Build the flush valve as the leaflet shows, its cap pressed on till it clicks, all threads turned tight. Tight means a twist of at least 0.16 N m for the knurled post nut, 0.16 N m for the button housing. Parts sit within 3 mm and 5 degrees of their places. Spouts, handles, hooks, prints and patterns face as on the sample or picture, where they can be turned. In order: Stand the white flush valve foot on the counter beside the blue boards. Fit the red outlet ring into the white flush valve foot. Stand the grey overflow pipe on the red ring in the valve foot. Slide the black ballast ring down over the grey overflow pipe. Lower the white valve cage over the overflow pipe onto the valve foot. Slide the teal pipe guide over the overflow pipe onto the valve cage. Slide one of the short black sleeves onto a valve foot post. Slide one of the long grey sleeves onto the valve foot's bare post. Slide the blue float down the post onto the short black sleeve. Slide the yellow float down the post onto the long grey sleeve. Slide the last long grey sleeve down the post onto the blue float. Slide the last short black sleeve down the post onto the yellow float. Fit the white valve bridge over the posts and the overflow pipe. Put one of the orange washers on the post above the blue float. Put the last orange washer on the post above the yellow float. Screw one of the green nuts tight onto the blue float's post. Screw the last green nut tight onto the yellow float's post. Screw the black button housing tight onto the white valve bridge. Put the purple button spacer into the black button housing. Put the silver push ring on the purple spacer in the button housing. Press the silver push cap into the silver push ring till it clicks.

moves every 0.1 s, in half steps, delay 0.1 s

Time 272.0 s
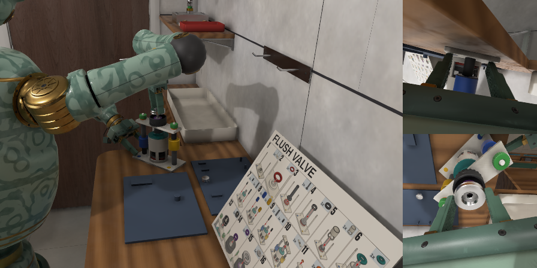C524 R466600525510599507451499587047e493539457 L450644534573551453554501584055e341602547

R501510501
R501512501
R501512501
R501512501
R501512501
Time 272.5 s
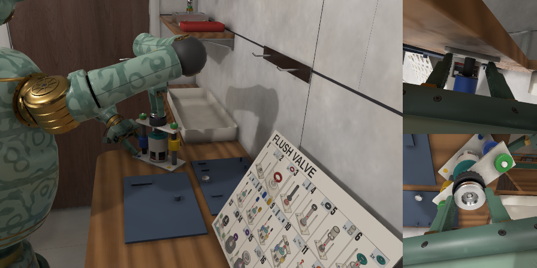C524 R466603525510599507451499587047e494541458 L450644534573551453554501584055e341602547

R501510501
R501508501
R501506501
hold
hold
R501502501500500500510
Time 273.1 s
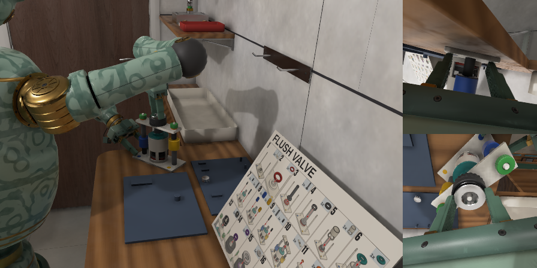C524 R466605525510599507451499587047e494542458 L450644534573551453554501584055e341602547

hold
hold
hold
R501498501
R501492501
R503486500
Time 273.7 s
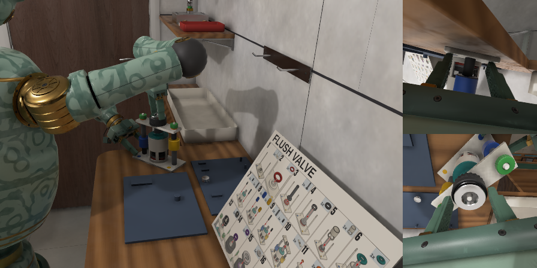C524 R466604525510599507451499587057e494541458 L451644534573551453554501584055e341602547

R507482496
R516484490499500501500
R527488479497498503500
R539492468498498504500
R548494463498498504500
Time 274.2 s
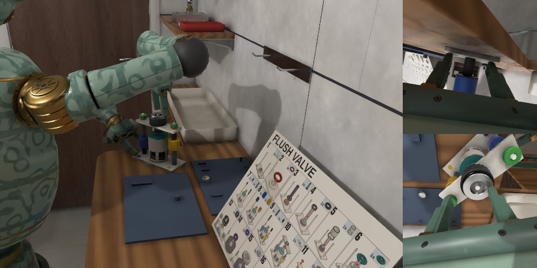C524 R470600521509599506450499587057e495540454 L450644534573550453554501584055e341602547

R549496462497498503480
R549502462497498503500
R550508460497498503500
R552518459497498503500
R550530460497498503500
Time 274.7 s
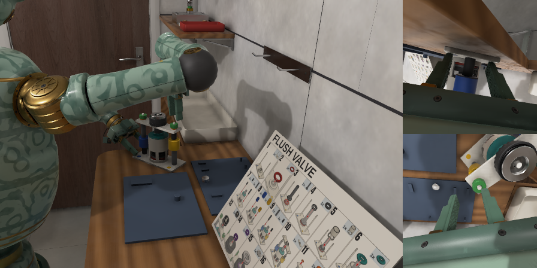C524 R485601509505600505448499586037e500546437 L450644534573550453554501584055e341602547

R549546462497498503500
R549560462497498503500
R550572460497498503500
R550580460497498503500
R550582460498498504500
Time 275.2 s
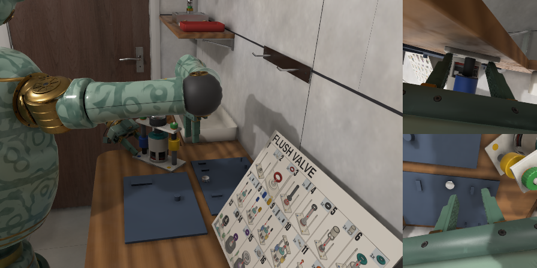C524 R497616499503600503447499585037e502554427 L450644534573550453554501584055e341602547

R548580463498498504500
R538574470497500503500
R526560478
R516540488
R510522493500498500500
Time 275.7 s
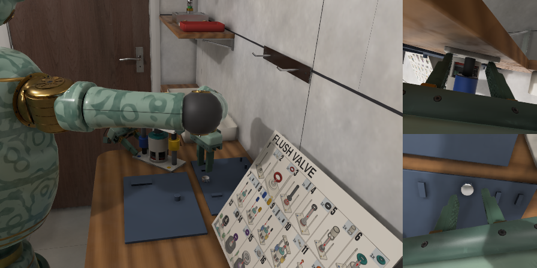C524 R507635490500600501446499584037e502562421 L451644534573550453554501584055e341602547

hold
R501502501
hold
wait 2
R501508501
R501516501
